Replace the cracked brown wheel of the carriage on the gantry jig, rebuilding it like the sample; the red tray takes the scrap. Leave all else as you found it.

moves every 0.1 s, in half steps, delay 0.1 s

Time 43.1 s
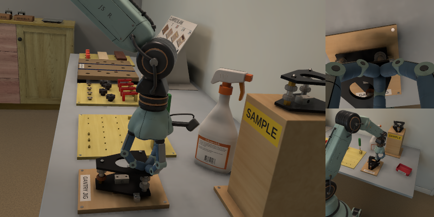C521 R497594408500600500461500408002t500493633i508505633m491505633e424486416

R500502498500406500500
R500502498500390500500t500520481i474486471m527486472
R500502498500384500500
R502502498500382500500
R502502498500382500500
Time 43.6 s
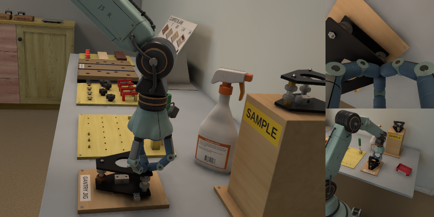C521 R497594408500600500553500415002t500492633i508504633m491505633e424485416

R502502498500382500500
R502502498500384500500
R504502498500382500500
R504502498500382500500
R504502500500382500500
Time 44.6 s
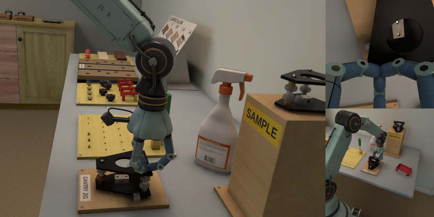C521 R497594408500600500537500593002t500492633i508504633m491505633e424485416

R502502502500384500500
R502502502500382500500
R502502502500380500500
R502502502500384500500
R502502502500390500500
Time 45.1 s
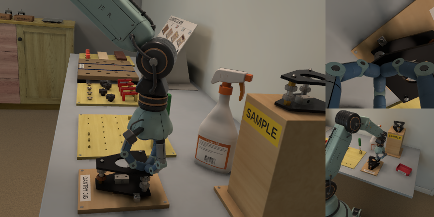C521 R497594408500600500433500575002t500492633i508504633m491505633e424485416

R500502502500420500500
R500502502500454500500t500516486i478489479m522488480
Rt500506496i492496494m509496494
R500502502500494500500t500499500i501500500m499500500
Rt500497500i503502500m497502500
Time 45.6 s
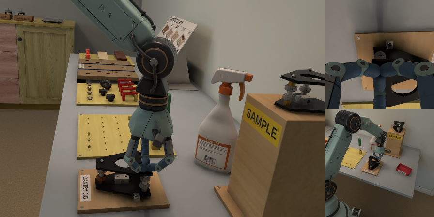C521 R497594408500600500406500533002t500492633i508504633m491505633e424485416

Rt500494500i505503500m495503500
Rt500492500i506504500m495503500
Rt500495500i504502500m497502500
Ri501501500
hold
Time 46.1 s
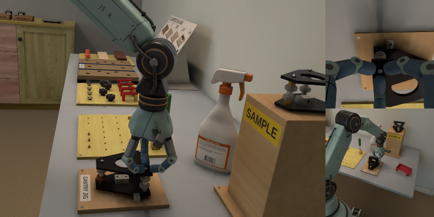C521 R497594408500600500405500532015t500485633i513508633m487508633e424486416

hold
R500500500500512500500t500502499i498499499m502499499
R500500500500528500500t500505497i495497496m506497496
R500500500500562500500t500502499i497498498m503498498
R500500500500592500500t500504498i495497497m505497497
R500500500500606500500t500499502i501501502m498501502
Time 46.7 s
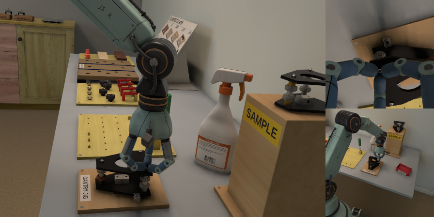C521 R497594408500600500422500562007t500488631i510506630m490506631e424486416

R500500500500612500500m498501502
R500500500500610500500
R500500500500610500500i503501502
R500500500500610500500
R500500500500610500500i501500501
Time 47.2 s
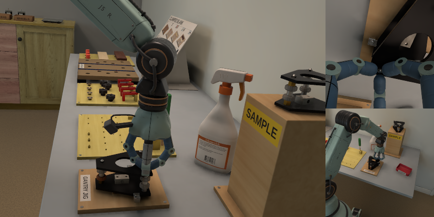C521 R497594408500600500515500599010t500487633i511506632m489506632e424485416

R500500500500610500500
R500500500500610500500
R500500500500608500500
R500500500500610500500
R500500500500610500500
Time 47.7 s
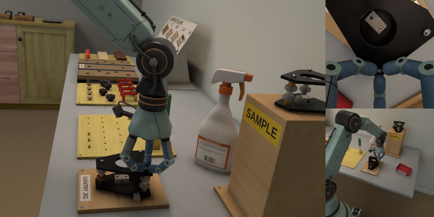C521 R497594408500600500593500537010t500487633i512506633m489506632e424485416

R500500500500610500500
R500500500500612500500
R500500500500610500500
R500500500500610500500
R500500500500610500500
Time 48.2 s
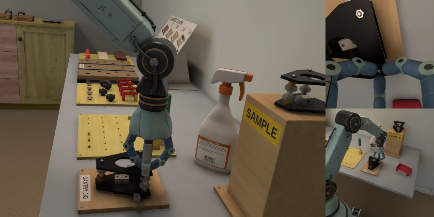C521 R497594408500600500578500438010t500487633i512506633m489506632e424486416

R500500500500610500500
R500500500500610498500
R500500500500612498500
R500500500500610500500
R500500500500610500500
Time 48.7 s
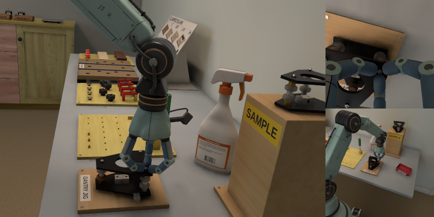C521 R497594408500600500484500401010t500487633i512506633m489506632e424485416

R500500500500604500500t500505500i495497500m504498501
R500500500500574500500
R500500500500540500500t500505499i495497499m504498500
R500500500500506500500t500505499i495497499
R500502500500478500500t500503497i495498496m504497496
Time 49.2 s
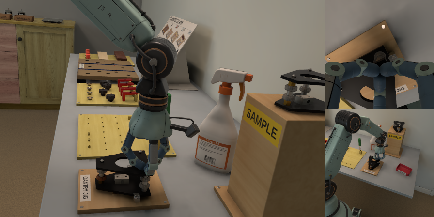C521 R497594408500600500426500432003t500491633i508504634m491505634e424485416

R500502500500440500500m505497495
R500502500500406500500i495497495
R500502500500392500500t500503498m506497496
R500500500500390500500t500504498i494497496
R500500500500388500500i493497495m507496495
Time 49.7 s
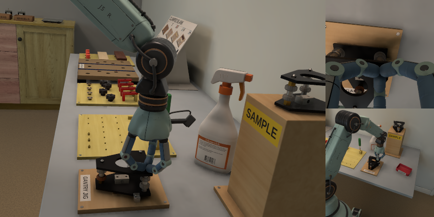C521 R497594408500600500490500400002t500491632i508504633m491505633e424485416

R500500500500388500500t500505497i493496495m508496495
R500500500500392500500i492496494m508495494
R502500500500390500500t500506496m509495493
R502502500500390500500i491495493m510494493
R502502500500388500500t500507495i490495492m510494492
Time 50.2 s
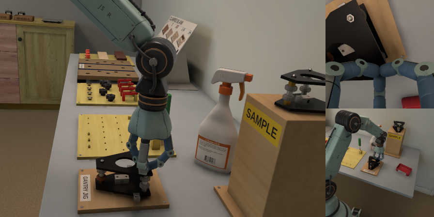C521 R497594408500600500582500443002t500491632i508504633m492505633e424485416

R502500500500390500500
R502500500500388500500t500508494i489494491m511494491
R502502500500390500500
R502502500500390500500
R502500500500390500500
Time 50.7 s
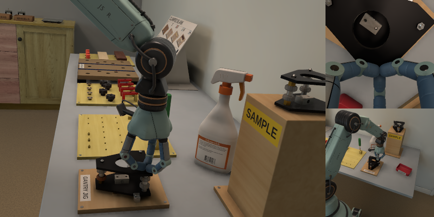C521 R497594408500600500591500542002t500491632i508504633m492505633e424485416

R502500500500390500500
R502500500500390500500
R502500500500390500500
R502500500500388500500
R502500500500390500500
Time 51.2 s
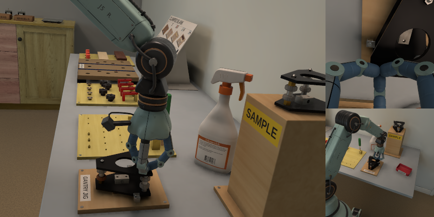C521 R497594408500600500509500600002t500491632i508504633m492505633e424485416

R502500502500390500500
R502500502500390500500
R502500502500390500500
R502500502500396500500t500506496i492496494m508495494
R502500502500424500500t500502499i497498498m503498498
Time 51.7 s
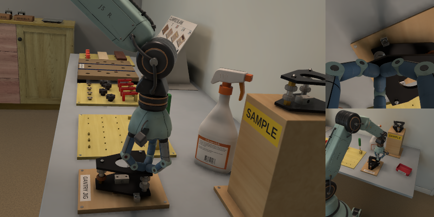C521 R497594408500600500419500558002t500491632i508504633m492505633e424485416

R502500502500456500500t500499500i501500500m499500500
R502502502500482500500t500496500i503502500m497502500
Ri503502500m496502500
R500500500m497502500
Ri502501500
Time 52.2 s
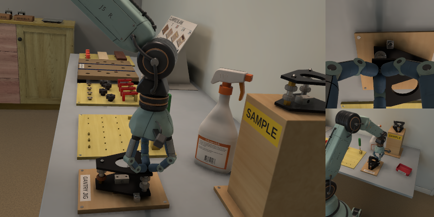C521 R497594408500600500405500532008t500488632i510505633m489506633e424486416

Rt500499500
hold
R500500500500506500500
R500500500500516500500
R500500500500544500500
R500500500500580500500
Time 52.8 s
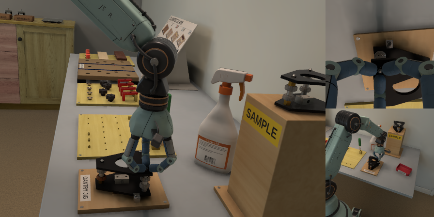C521 R497594408500600500409500541010t500487632i512506633m488507633e424486416

R500500500500602500500
R500500500500610500500
R500500500500612500500
R500500500500610500500
R500500500500612500500
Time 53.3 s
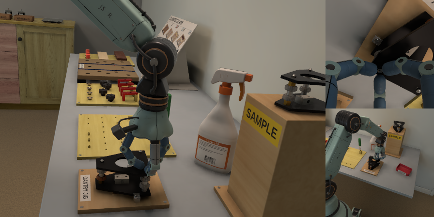C521 R497594408500600500483500599010t500487632i512506633m488507633e424486416

R500500500500610500500
R500500500500610500500
R500500500500610500500
R500500500500612500500
R500500500500612500500
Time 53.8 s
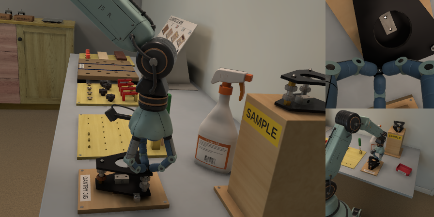C521 R497594408500600500577500564010t500487632i512506633m488507633e424485416

R500500500500610500500
R500500500500608500500
R500500500500610500500
R500500500500612500500
R500500500500610500500
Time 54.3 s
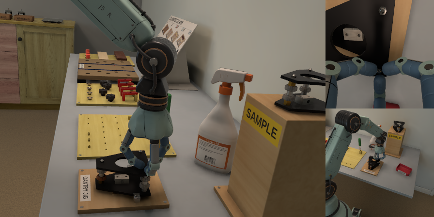C521 R497594408500600500594500465010t500487632i512506633m488507633e424485416

R500500500500608500500
R500500500500610500500
R500500500500612500500
R500500500500610500500
R500500500500612500500
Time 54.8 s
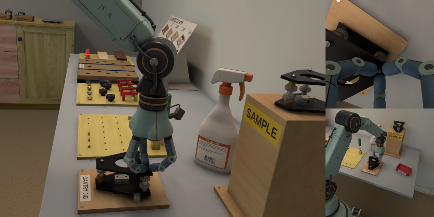C521 R497594408500600500516500401010t500487632i512506633m488507633e424485416

R500500500500610500500
R500500500500610500500
R500500500500592500500t500505500i495498500m504497500
R500500500500556500500
Rt500505500m504497500
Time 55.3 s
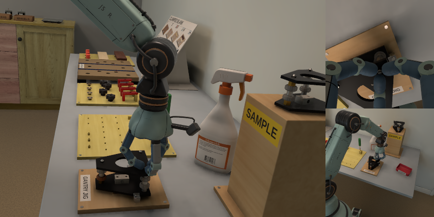C521 R497594408500600500430500428007t500489632i510506633m490506633e424486416

R500500500500494500500t500505500i495497500m505498500
R500502500500458500500t500500499i499499499m502500499
R500502500500420500500t500503497i495497495m506497495
R500504500500398500500i495497495
R500502500500390500500m505497496
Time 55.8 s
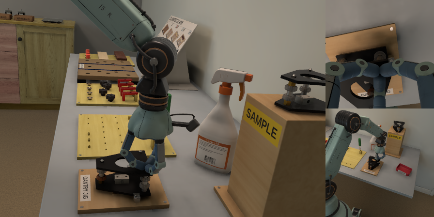C521 R497594408500600500460500408002t500491632i508504633m492505633e424485416

R500500500500390500500m506497496
R500500500500390500500t500504498i494497496
R502500500500388500500t500505497i493496495m507496495
R502500500500388500500
R502502500500390500500t500506496i492496494m508495494
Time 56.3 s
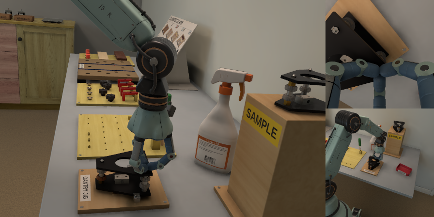C521 R497594408500600500560500420002t500491632i508504633m492504633e424485416

R502502500502390500500i491495493m509495493
R502500500502390500500t500507495
R502502500500390500500t500508495i490495492m510494492
R502502500500390500500
R502500500500390500500
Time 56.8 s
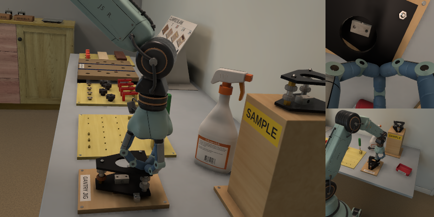C521 R497594408500600500599500512002t500491632i508504633m492504633e424485416

R502500500500388500500
R502502500500390500500
R502502500500392500500
R502502500500392500500
R502502500500390500500
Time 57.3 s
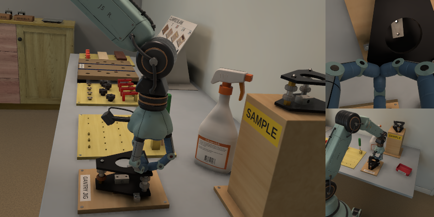C521 R497594408500600500539500592002t500492632i508504633m492505633e424485416

R502502502500390500500
R502502502500390500500
R502502502500388500500
R502502502500390500500
R502502502500390500500
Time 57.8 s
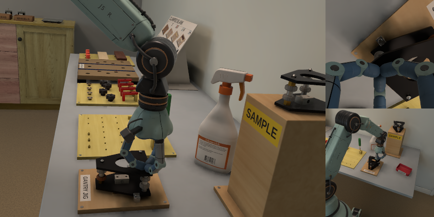C521 R497594408500600500439500579002t500492632i508504633m492505633e424485416

R502502502500408500500t500504497i494497496m505496496
R500502502500444500500t500499500i500499500m500499500
R500502500500474500500t500497500i502501500m498501500
R502502500500490500500t500496500i504502500m496502500
Ri503502500
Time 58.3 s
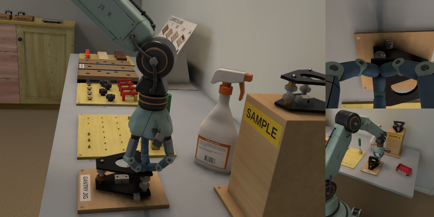C521 R497594408500600500405500532004t500490632i509504632m491505633e424485416

R500500500
Rt500499500m499501500
R500500500500506500500
R500500500500518500500
R500500500500544500500
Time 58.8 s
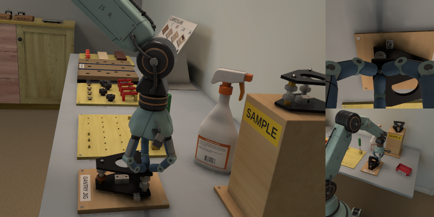C521 R497594408500600500406500535010t500487632i511506633m488507633e424485416

R500500500500578500500
R500500500500602500500
R500500500500608500500
R500498500500610500500
R500498500500610500500
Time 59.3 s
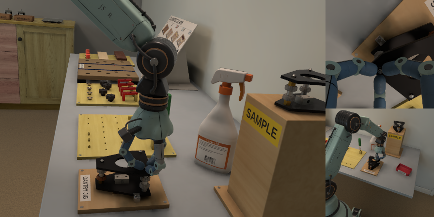C521 R497594408500600500462500593010t500487632i511506633m488507633e424485416

R500500500500610500500
R500500500500610500500
R500500500500610500500
R500500500500610500500
R500500500500610500500
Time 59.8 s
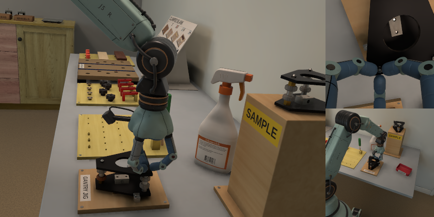C521 R497594408500600500562500579010t500487632i511506633m488507633e424485416

R500500500500610500500
R500500500500610500500
R500500500500612500500
R500500500500610500500
R500500500500610500500
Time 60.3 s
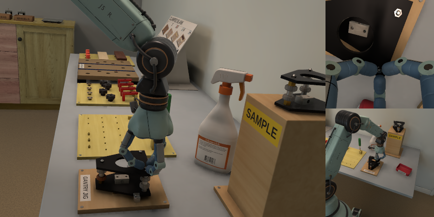C521 R497594408500600500599500485010t500487632i511506633m488507633e424485416

R500500500500610500500
R500500500500610500500
R500500500500612500500
R500500500500612500500
R500500500500610500500
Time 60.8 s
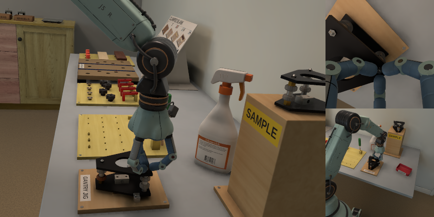C521 R497594408500600500536500407010t500487632i511506633m488507633e424485416

R500500500500610500500
R500500500500610500500
R500500500498608500500
R500500500498590500500t500505500i495498500m504497500
R500500500500558500500
